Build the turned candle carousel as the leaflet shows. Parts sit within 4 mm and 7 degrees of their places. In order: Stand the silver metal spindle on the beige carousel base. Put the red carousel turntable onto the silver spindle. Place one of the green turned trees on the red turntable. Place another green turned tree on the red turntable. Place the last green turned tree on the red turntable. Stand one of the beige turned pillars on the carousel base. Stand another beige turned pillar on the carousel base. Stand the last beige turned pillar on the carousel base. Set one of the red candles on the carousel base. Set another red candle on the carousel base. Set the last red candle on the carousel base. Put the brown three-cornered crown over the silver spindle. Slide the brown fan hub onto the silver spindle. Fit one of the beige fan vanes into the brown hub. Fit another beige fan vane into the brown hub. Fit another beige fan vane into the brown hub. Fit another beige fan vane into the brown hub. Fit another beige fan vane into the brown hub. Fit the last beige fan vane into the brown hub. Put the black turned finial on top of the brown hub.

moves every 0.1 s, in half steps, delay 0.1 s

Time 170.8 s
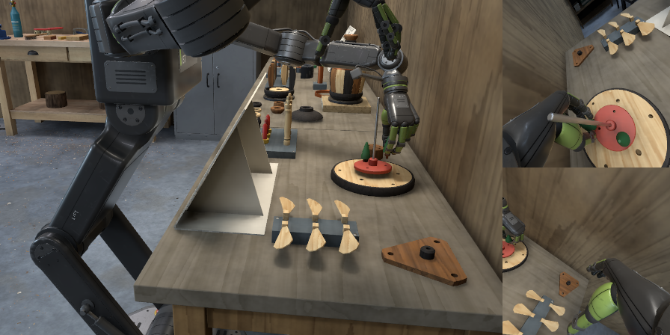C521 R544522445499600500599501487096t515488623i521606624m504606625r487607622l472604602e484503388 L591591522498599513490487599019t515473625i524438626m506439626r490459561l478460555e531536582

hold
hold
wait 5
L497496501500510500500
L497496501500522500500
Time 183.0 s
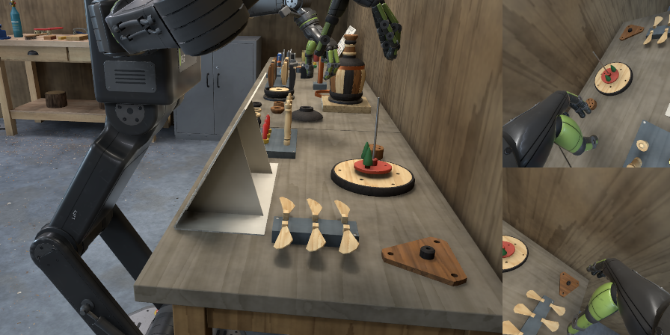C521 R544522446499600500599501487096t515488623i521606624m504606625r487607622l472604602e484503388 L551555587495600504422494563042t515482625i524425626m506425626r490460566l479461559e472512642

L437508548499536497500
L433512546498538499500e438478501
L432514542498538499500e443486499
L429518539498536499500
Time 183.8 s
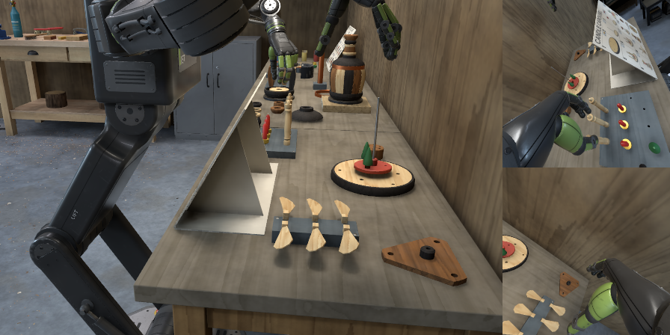C521 R544522446499600500599501487096t515488623i521606624m504606625r487607622l472604602e484504388 L522562606500600502466498594042t515482625i524425626m506425626r490460566l479461559e445502642

L424554528498538499500
L431566527498536499500
L439574523499534502500
L456574516499528502500
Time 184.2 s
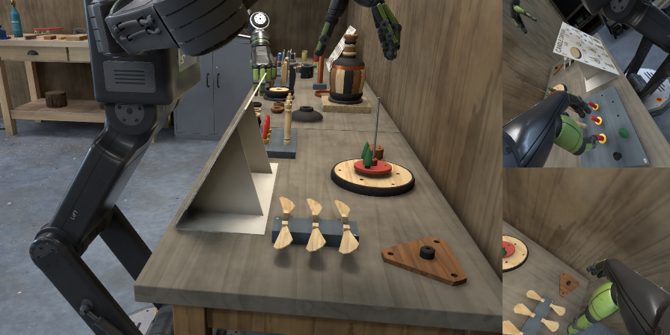C521 R544522446499600500599501487096t515488623i521606624m504606625r487607622l472604602e484504388 L506575613501600501494499600042t515482625i524425626m506425626r490460566l479461559e438501640

L473568510500522500500
L488554504500516500500
L494538500500510500500
L496518499
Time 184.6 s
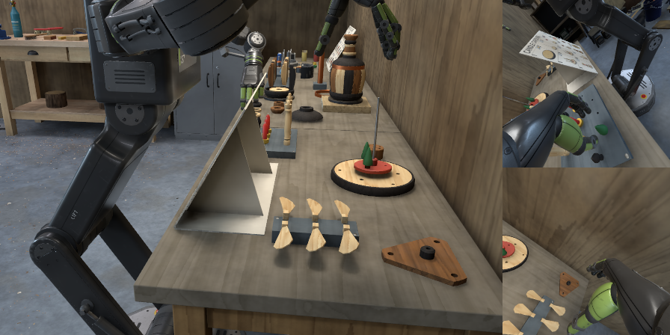C521 R544522446499600500599501487096t515488623i521606624m504606625r487607622l472604602e484504388 L499590615500600500511500599042t515482625i524425626m506425626r490460566l479461559e442503642

L498504499500502500500
hold
hold
L499496497
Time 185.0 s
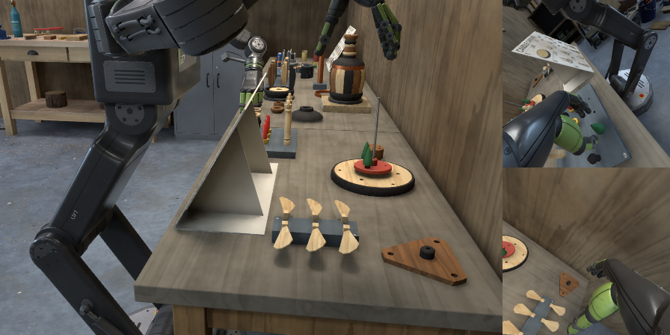C521 R544522446499600500599501487096t515488623i521606624m504606625r487607622l472604602e484504388 L499592616500600500513500599042t515482625i524425626m506425626r490460566l479461559e444503642

hold
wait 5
L500514500
L500532500
L501538498
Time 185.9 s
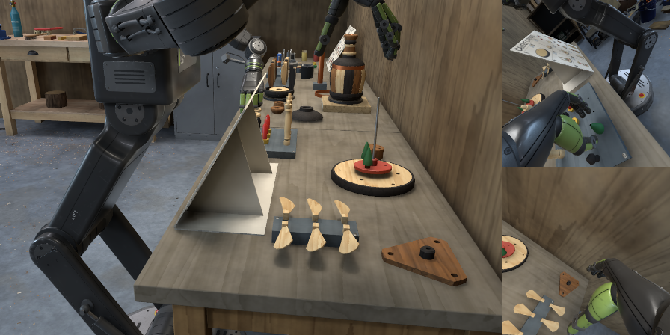C521 R544522446499600500599501487096t515488623i521606624m504606625r487607622l472604602e484504388 L499595616500600500513500599042t515482625i524425626m506425626r490460566l479461559e445504642

L501536498
L500530500
L498522499
L498516499
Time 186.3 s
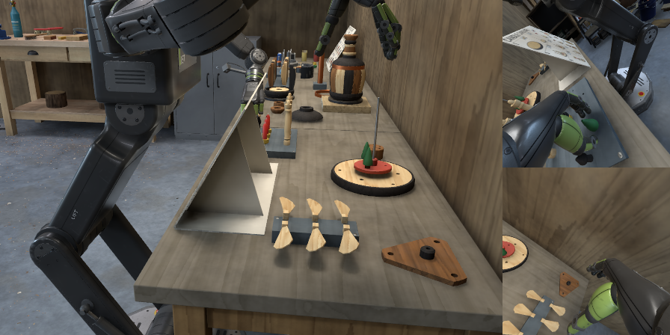C521 R544522446499600500599501487096t515488623i521606624m504606625r487607622l472604602e484504388 L500602616500600500513500599042t515482625i524425626m506425626r490460566l479461559e450506643

L499512497
hold
hold
hold
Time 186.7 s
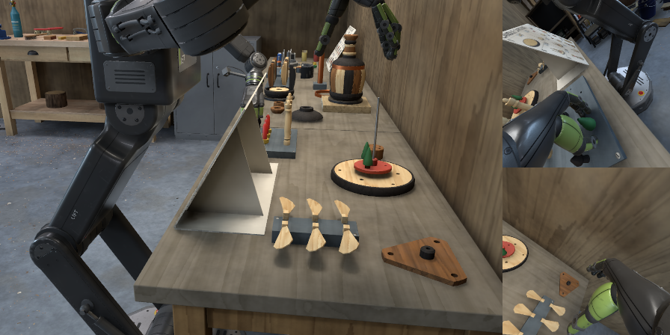C521 R544522446499600500599501487096t515488623i521606624m504606625r487607622l472604602e484504388 L500605616500600500513500599042t515482625i524425626m506425626r490460566l479461559e452507643

hold
hold
L499498497
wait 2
L499498497t500493500i500507500m500506500
hold
Li500508500m500506500
Lt500494500i500508500m500506500
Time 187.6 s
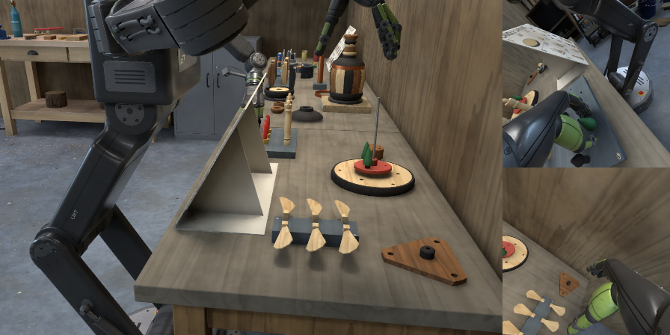C521 R544522446499600500599501487096t515488623i521606624m504606625r487607622l472604602e484504388 L500605615500600500513500599031t515476625i524431626m506430626r490460566l479461559e452507643

Lt500495500i500508500m500506500
Lt500495500i500508500m500506500
Lt500499499i499503499m500506499
Li499502499m500506500
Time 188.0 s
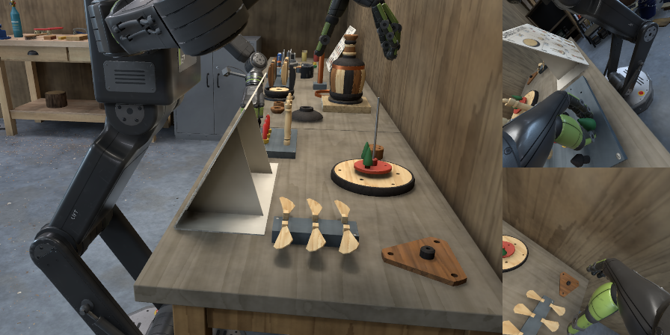C521 R544522446499600500599501487096t515488623i521606624m504606625r487607622l472604602e484504388 L500605615500600500513500599020t515472625i525438627m506437626r490460566l479461559e452507643

Lm500505500
Lt501494499i500505499m500500499
Lt501493499i500506499m500500499r500499498l500500498
Lr500500497
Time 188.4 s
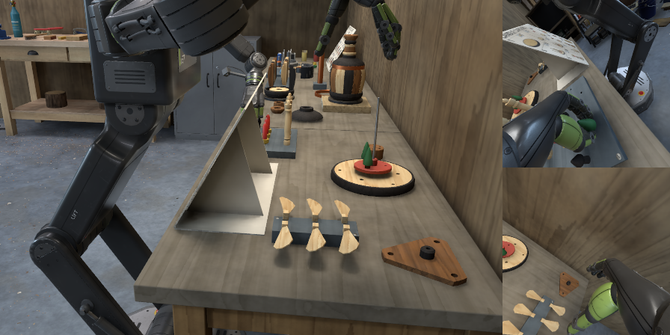C521 R544522446499600500599501487096t515488623i521606624m504606625r487607622l472604602e484504388 L500605615500600500513500599019t515473624i524438626m506439626r490460566l479461559e452507643

L498494499t500494499r500500497l500500497
L498488499m500502499r500500497
L499482497l500499498
L499476497
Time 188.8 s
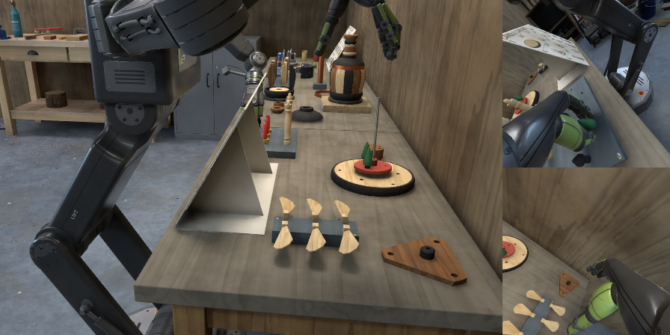C521 R544522446499600500599501487096t515488623i521606624m504606625r487607622l472604602e484504388 L500603615500600500513500599018t514472624i525439626m506439625r490460562l479461556e451507643

L498472499
L498470499
L499476497
L499488497
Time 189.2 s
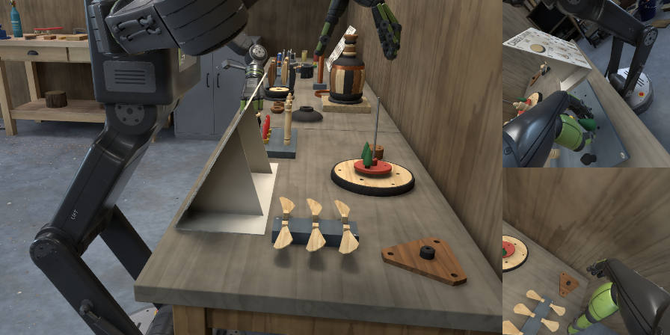C521 R544522446499600500599501487096t515488623i521606624m504606625r487607622l472604602e484504388 L500598615500600500513500599018t514472624i525439626m506439625r490460561l478460555e448505643

hold
hold
L499480497
L502458494500498500500t502494499r500499499
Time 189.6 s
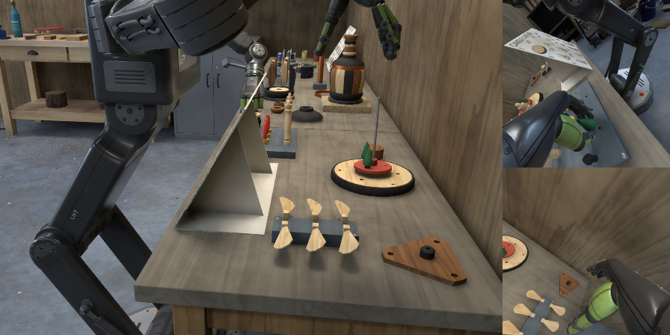C521 R544522446499600500599501487096t515488623i521606624m504606625r487607622l472604602e484504388 L500597615500600500513500599018t514472624i525439626m506439625r490460561l478460555e447505643

L512436485e472496496
L522420474500496500500e480500497
L536416460
L546422448500496500500
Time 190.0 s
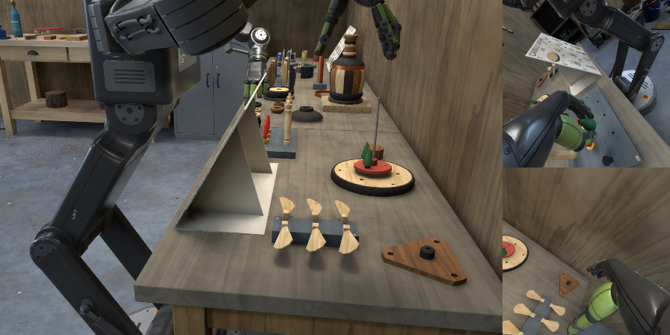C521 R544522446499600500599501487096t515488623i521606624m504606625r487607622l472604602e484503388 L504582612501600500511500599018t515473625i525439626m506439625r490459560l478460555e443504642

L555432441500494500500
L559438436500494500500
L562446433500494500500
L565452430500494500500
